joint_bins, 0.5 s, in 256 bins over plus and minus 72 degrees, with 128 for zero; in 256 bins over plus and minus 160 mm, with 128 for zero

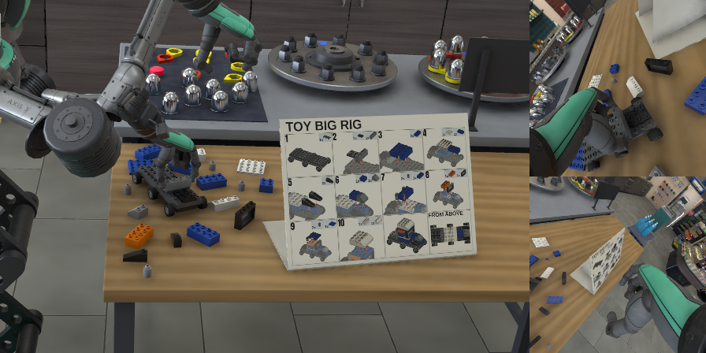R joints 79 39 -42 108 63 -101 35, 500 -131 416, 0 0 -100, 96 29 0, 36, tips 15 12 112, 15 82 114, 6 43 74, -10 40 66, -21 39 59. L joints 14 24 -38 116 -9 -93 66, 435 133 58, 1 -1 -100, -90 -44 0, 38, tips 14 -10 124, 14 -82 125, 7 -44 63, -10 -43 56, -22 -42 51. Torso joints 303. Base. Camera 344 -1588 969, 14 88 -46, 99 -12 8

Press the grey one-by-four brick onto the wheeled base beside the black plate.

128 128 128 128 128 128 128 98 128 128 128 128 128 128 128 128 128 128 128 128 128 128 128 128 128 128 128 128 129 129 62 128 128 128 128 128 128 128 128 128 128 128 128 128 128 128 128 128 128 128
